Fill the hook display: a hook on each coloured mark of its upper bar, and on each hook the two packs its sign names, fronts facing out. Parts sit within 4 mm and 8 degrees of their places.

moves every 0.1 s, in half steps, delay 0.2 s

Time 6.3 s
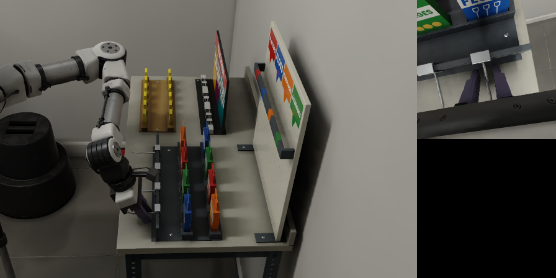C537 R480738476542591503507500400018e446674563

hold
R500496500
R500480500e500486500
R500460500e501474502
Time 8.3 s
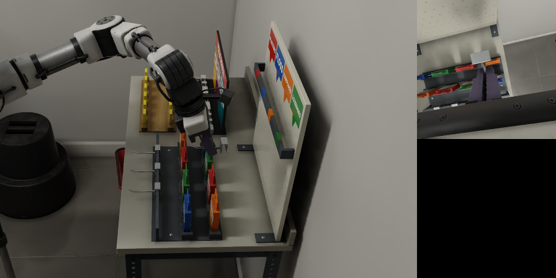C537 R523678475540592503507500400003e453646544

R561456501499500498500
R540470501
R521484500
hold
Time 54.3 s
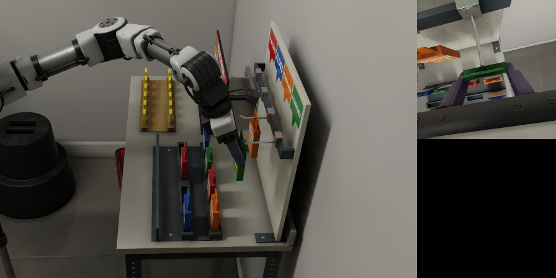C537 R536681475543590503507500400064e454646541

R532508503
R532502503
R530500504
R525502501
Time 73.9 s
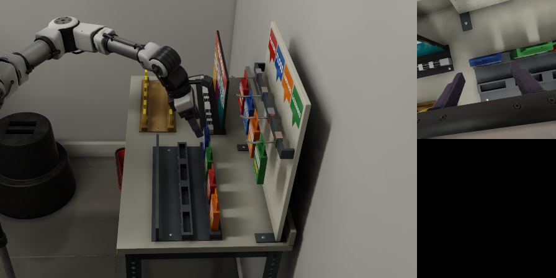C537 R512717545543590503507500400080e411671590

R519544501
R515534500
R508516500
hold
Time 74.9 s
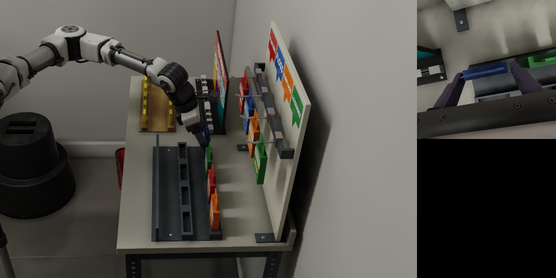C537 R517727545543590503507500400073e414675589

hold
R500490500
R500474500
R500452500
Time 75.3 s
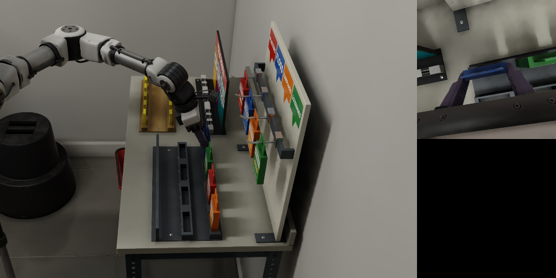C537 R517725545543590503507500400064e414675589

R500432500
R500416500e505452496
R502406499e507442494
R505400490e510446491
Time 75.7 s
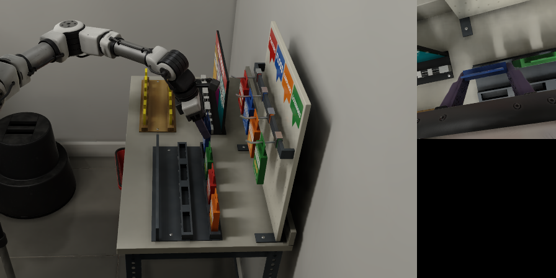C537 R517713545543590503507500400064e414668589

R512404476e520450484
R521414458e536452473
R528428440e549456462
R533442428e554462457
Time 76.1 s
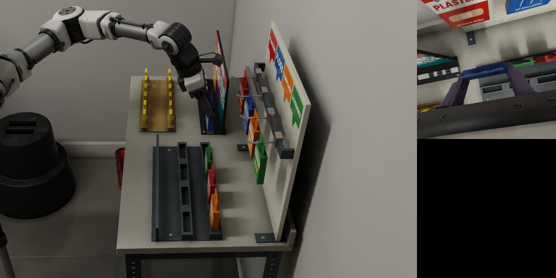C537 R520691539543590503507500400064e419657585

R534452425e555466452
R529464435
R520476454
R512486476
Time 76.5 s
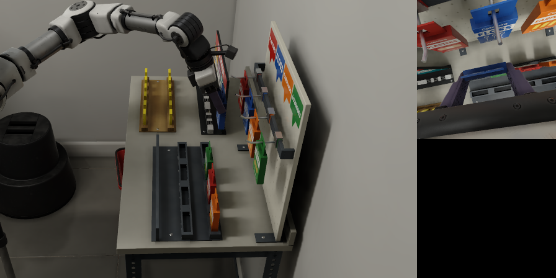C537 R526682526543590504507500400064e430650575

R505494490
hold
hold
R506500500
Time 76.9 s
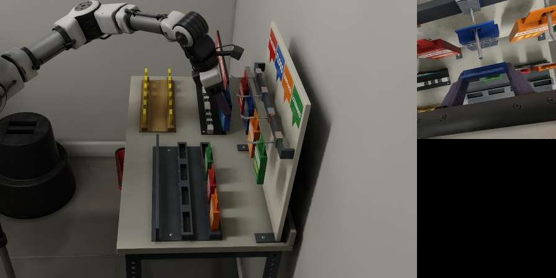C537 R527680522543590504508500400064e433649573

R515502500499500498500
R521502500
R523504501
R526508503
R528510502
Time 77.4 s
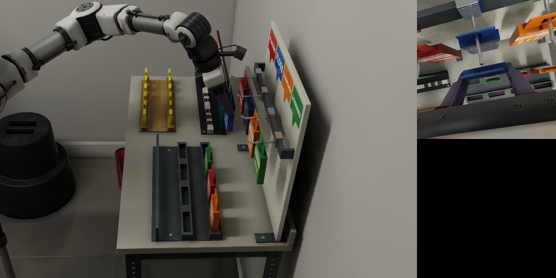C537 R531681522544590503507500400064e435650571

R525508501e516498485
R521504502
R515504502
R511506501
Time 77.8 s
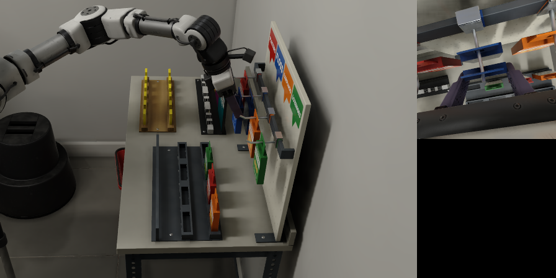C537 R536682523543590503508500400064e438650569

hold
hold
hold
hold
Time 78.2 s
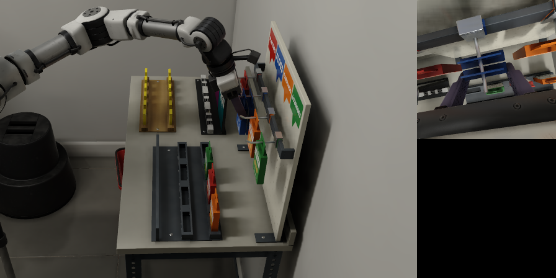C537 R538683523544590503507500400064e439651568

R500500500500500500516
hold
hold
hold
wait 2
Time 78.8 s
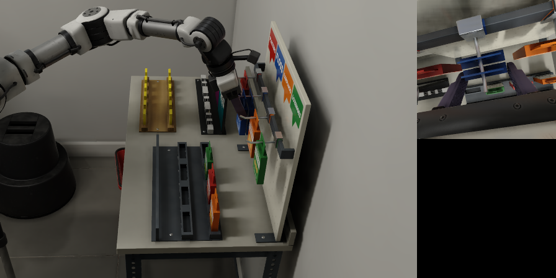C537 R538683523544590503507500400080e439651568

R498500501
R483496499502500499500
R464494498501500498500
R449498496
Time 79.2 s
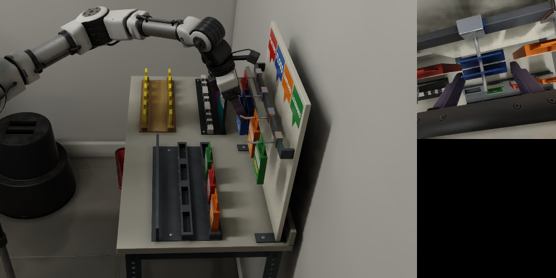C537 R537683523544590504507501400080e438651569

R441512497499500498500e462498534
R446540495
R455568497
R459586495499500502500
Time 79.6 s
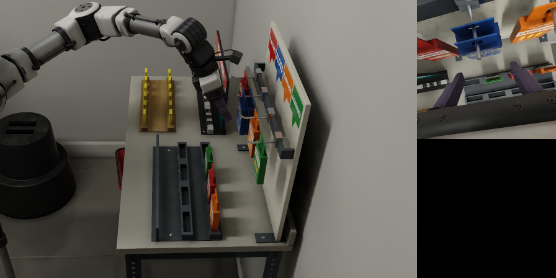C537 R524688522546589504507501400080e430651576

R460592497e482540522
R462588497501500502500e481536520
R466580498501500502500e482534518
R474562497499500502500e487526512
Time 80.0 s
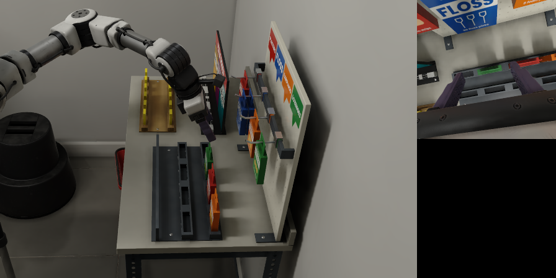C537 R517704521545589504508501400080e426660581

R483540499e493520506
R492520500e497510503
hold
hold
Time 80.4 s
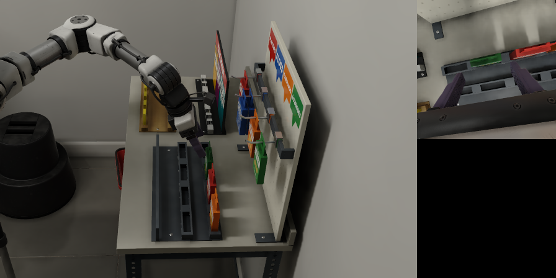C537 R513714521544590503507500400080e424664583

hold
R506514500
R515530500
R521546502
R521550502501500502500
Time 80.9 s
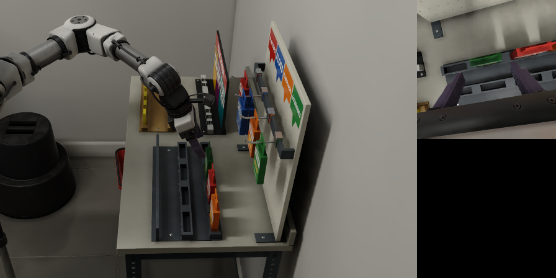C537 R514716521544590503507500400080e425666583

R520544503
R515532500
R509516502e504506499
R502506499e500496500
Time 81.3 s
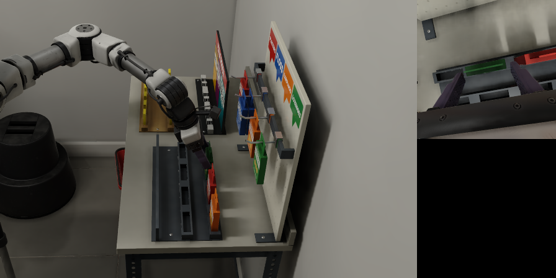C537 R518725521543590503507500400080e428672581

hold
R498500501500500500482
hold
R500500500
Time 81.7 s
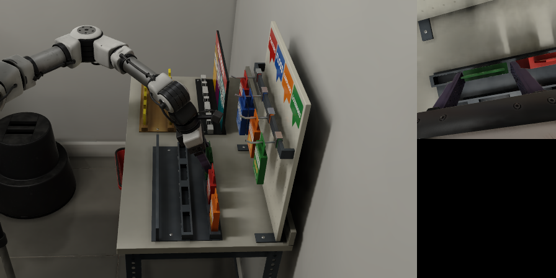C537 R519727521543590503507500400080e428671581

hold
hold
hold
R500496500
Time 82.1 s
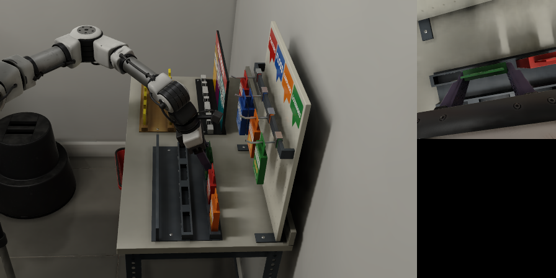C537 R518727521543590504507500400064e428671581

R500482500
R500462500
R500442500
R500426500e499462498
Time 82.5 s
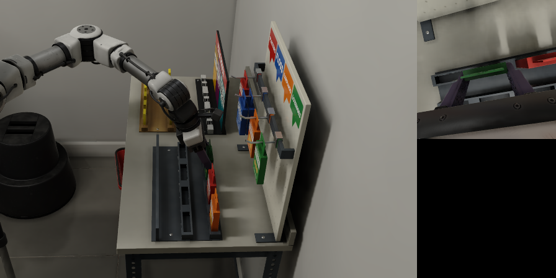C537 R519721521543590503507500400064e428669581

R502412499e501454496
R503404495e503448491
R507404481e513448481
R510414464e523452472
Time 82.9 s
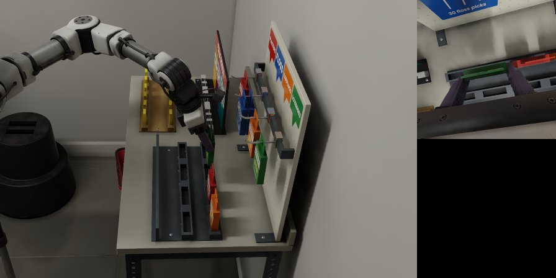C537 R519705521543590504508500400064e428660580

R517432439e541460456
R522452418e551468445
R525466407e558474435
R524472405e553478434
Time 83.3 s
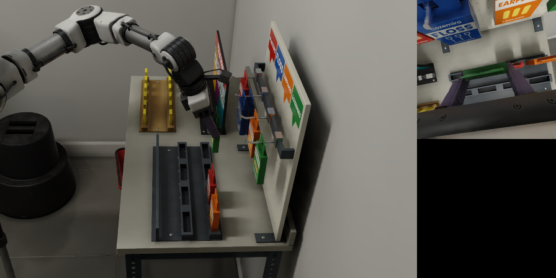C537 R523689507543590504508500400064e436651571

R523474403e552478428
R524476405e549482425
R523476410e543484427
R520480419e536486431
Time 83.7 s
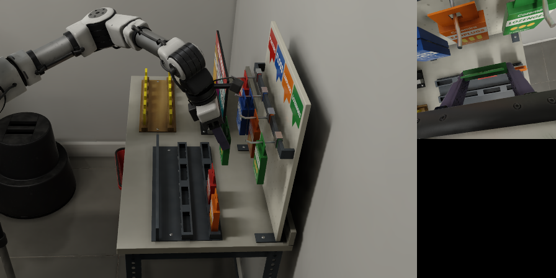C537 R528684489543590504508501400064e447647556

R515484437
R511488459
R505494482
R501498496
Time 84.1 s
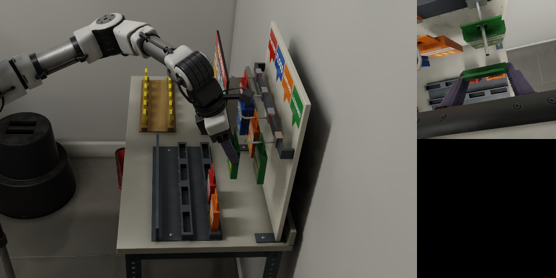C537 R531681475543590504508501400064e453645544

R500500500
hold
R502500499
R506500500
R515500500499500498500
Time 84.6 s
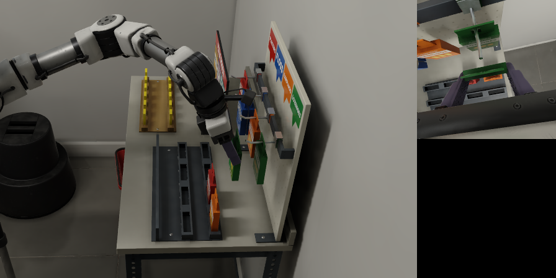C537 R531681475543590504508501400064e453645543

R521502500
R523504501
R526506503
R528508502
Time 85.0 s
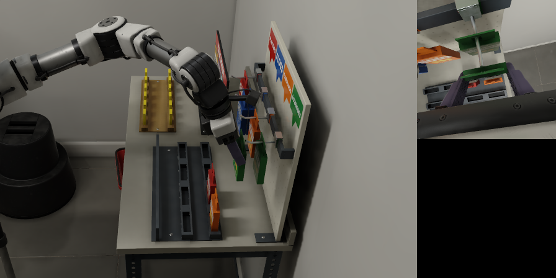C537 R535681475544590504508500400064e454646541

R526508503
R523506501
R515504502
R509504502e501496496
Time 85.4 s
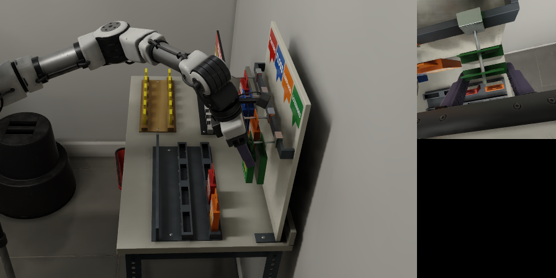C537 R541683475544590504508500400064e456648539

R504504501
hold
hold
hold
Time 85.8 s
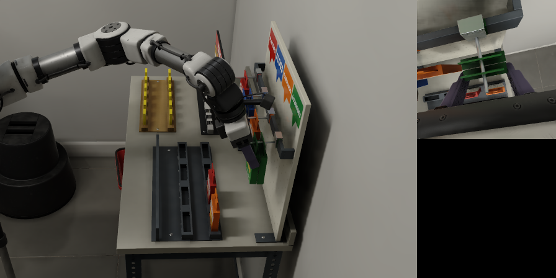C537 R542683475544590504508500400064e456647538

R500500500500500500516
hold
hold
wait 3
R489496499
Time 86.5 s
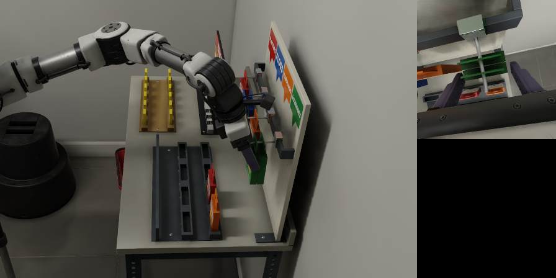C537 R542683475544590504508500400080e456647538

R474492497
R455494497501500498500
R443502496
R441526497e484500536
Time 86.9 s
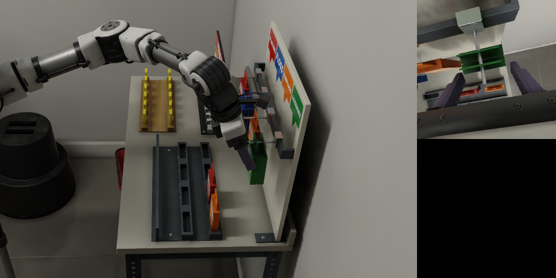C537 R535682475545589504508501400080e455646541

R451556496e489514533
R457578496e494528529
R459590495499500502500e497538526
R462590497e500542521
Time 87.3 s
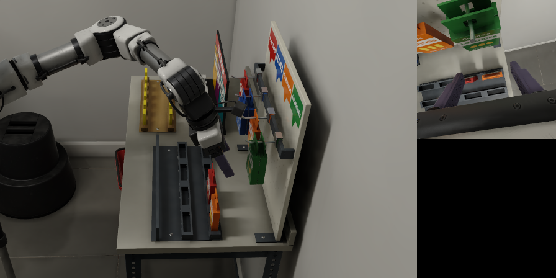C537 R525695474545589504508501400080e452649548

R463586496e499536517
R470572496501500502500
R479552498
R487528498
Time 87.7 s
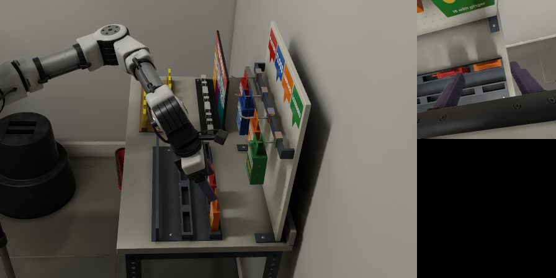C537 R517711473544590504508500400080e452657552

R494512500
hold
hold
hold
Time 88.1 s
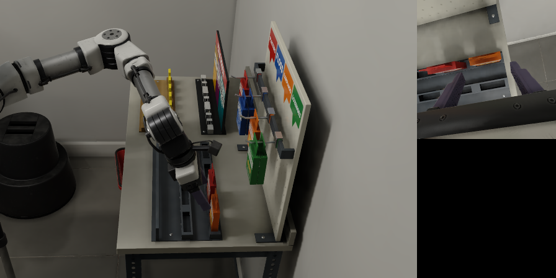C537 R516714473544590504508501400080e452659552

R508514500
R515530502
R521544502498502501500
R524550503e505524496
R521544502
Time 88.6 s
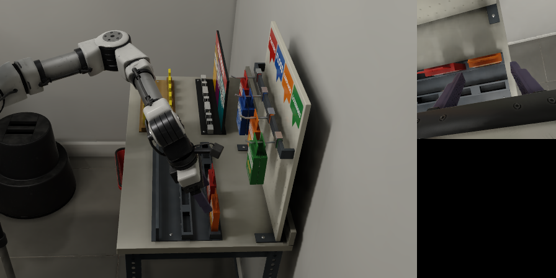C537 R518718473544590504508500400080e453662552

R515532502
R507518502
R502506501
hold
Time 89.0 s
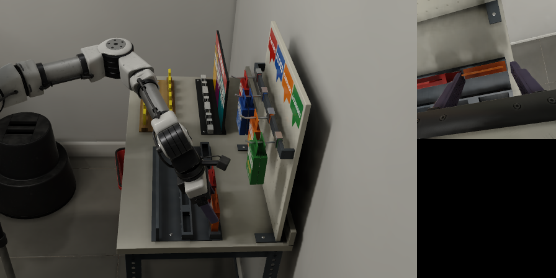C537 R522726473543590503507500400080e454666551

R500498500500500500482
hold
R500500500
hold
hold
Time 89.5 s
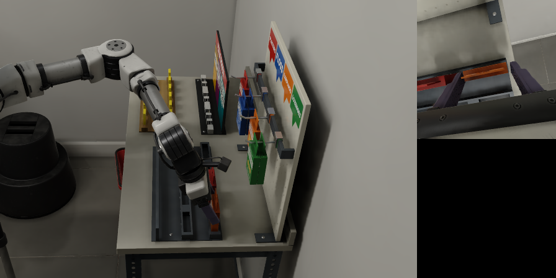C537 R522727474544590503507500400079e454666551

hold
R500498500
R500482500
R500462500
R500440500e498468499
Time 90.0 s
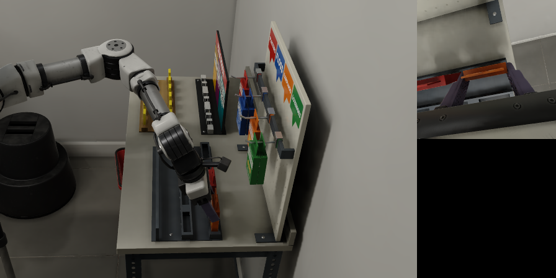C537 R522726474543590503507500400064e454665551

R500424500e497458497
R502410501e494450495
R503402503
R505400517
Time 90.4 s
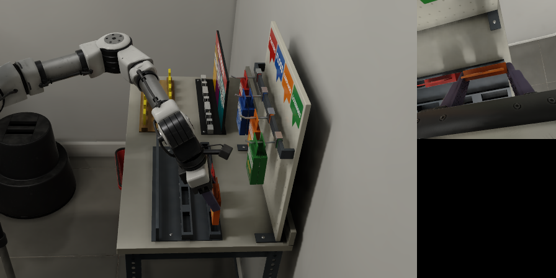C537 R522713474544590503507500400064e453657550

R510406535
R517422558e478466523
R520438573e474472531
R522450581e472480533
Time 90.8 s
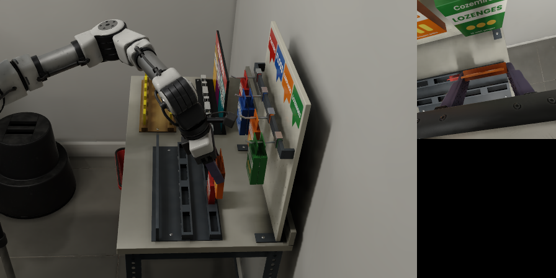C537 R524692479543590503507500400064e449649553

R520460575501500502500
R515472558
R509482539
R506490521
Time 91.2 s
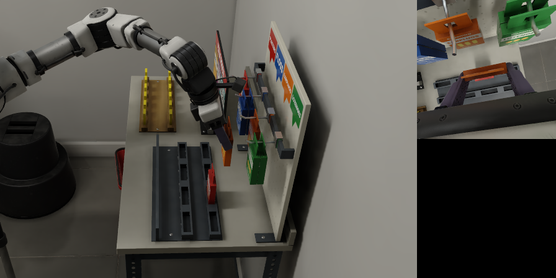C537 R528682495542590503507500400064e444647559

hold
hold
hold
hold
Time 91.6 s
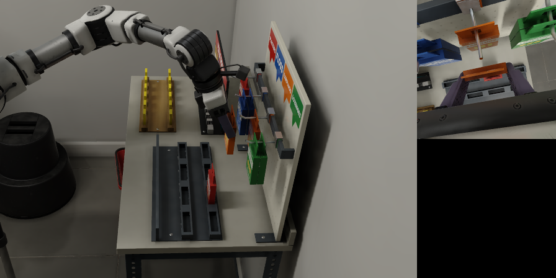C537 R529680499542591503507500400064e444646560

R506500500501498498500
R515502500501498496500
R521502500
R525504501
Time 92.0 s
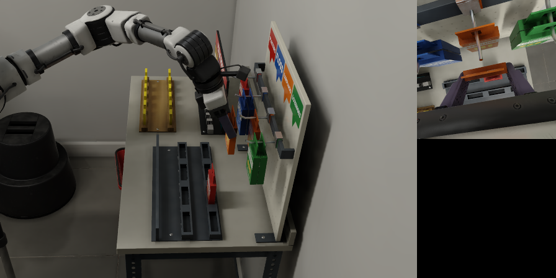C537 R531681499544590504508500400064e444647560

R528506502
R528510502e511502486
R525508501e509500487
R521504502
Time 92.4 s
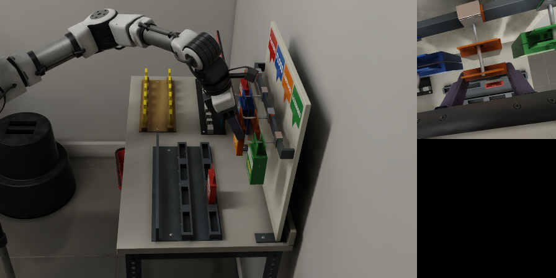C537 R536682499544590504508500400064e446648557

R515504502
R508506500
R504504501
hold
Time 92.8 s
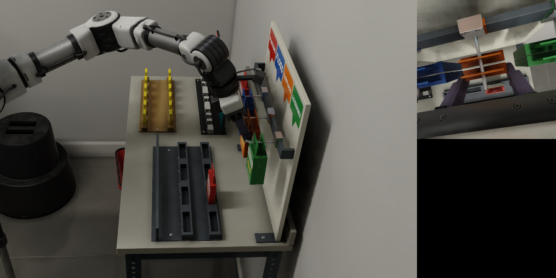C537 R540683499544590504508500400064e448648555

hold
hold
R500500500500500500516
hold
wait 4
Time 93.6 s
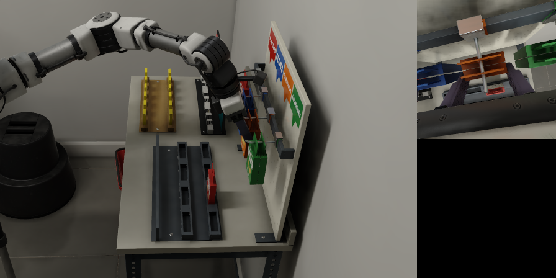C537 R540683499544590504508500400071e448648555

R489498499
R474494497
R457494496501500498500
R443502496e474492533
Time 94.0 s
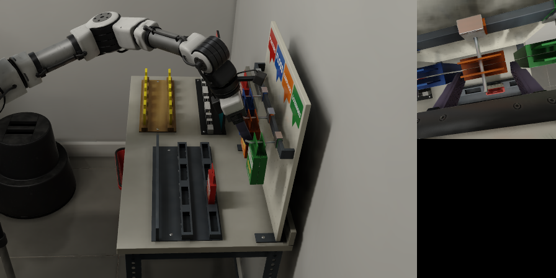C537 R539683499544590504508500400080e447648556

R441524497e473498535
R449554496
R457580496499500502500
R461592495e492540523
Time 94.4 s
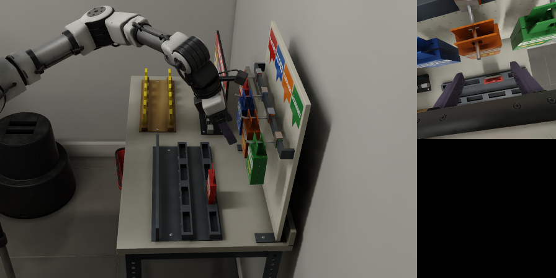C537 R527686498546589504508501400080e442649563

R462590497499500502500e488536524
R462586497e491536519
R470572496e494532514
R479552498501500502500
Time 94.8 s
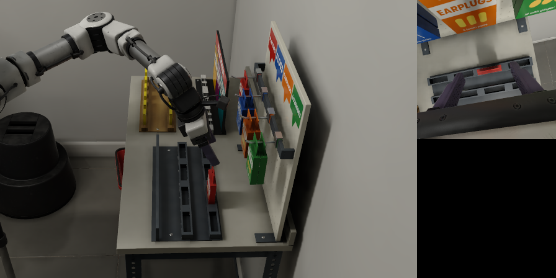C537 R519704497544590504508500400080e440657569

R487528500
hold
R500502500
hold
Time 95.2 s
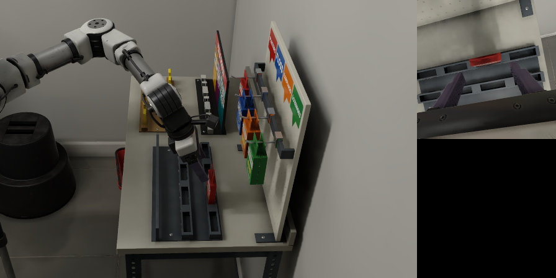C537 R514714497544590504508500400080e439660570

hold
R506514500
R515532500
R521546502499502502500
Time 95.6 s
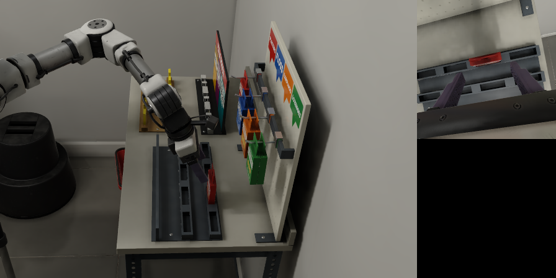C537 R515716497544590504508500400080e439661570

R524550503
R520544503500500500500e510518491
R515532500
R508516500
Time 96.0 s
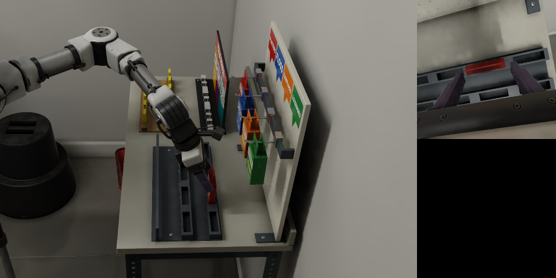C537 R519725497543590503507500400080e441667568

hold
hold
R500498500500500500482
hold
hold
